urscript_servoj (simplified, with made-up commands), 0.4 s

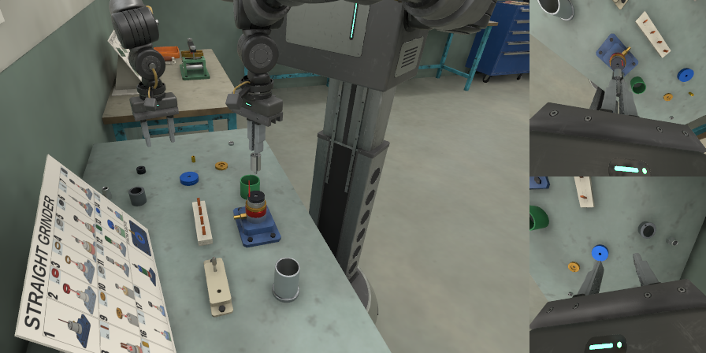R joints 100 43 -125 123 -62 -9 -84, 419 -302 182, 0 0 -100, 94 -35 0, 53. L joints 102 -6 -107 120 -68 1 35, 342 -8 245, 1 0 -100, 0 -100 0, 7. Torso joints 861. Base. Camera 822 460 607, -61 -56 -55, -68 73 2
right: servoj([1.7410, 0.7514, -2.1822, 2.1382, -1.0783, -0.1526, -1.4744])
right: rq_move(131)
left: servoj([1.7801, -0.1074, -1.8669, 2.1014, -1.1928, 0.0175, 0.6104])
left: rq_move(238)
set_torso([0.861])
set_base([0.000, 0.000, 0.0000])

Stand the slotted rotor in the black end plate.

right: servoj([1.7413, 0.7531, -2.1824, 2.1405, -1.0782, -0.1545, -1.4743])
left: servoj([1.6794, -0.1312, -1.9427, 2.0517, -1.1745, -0.0828, 0.5769])
left: rq_move(255)
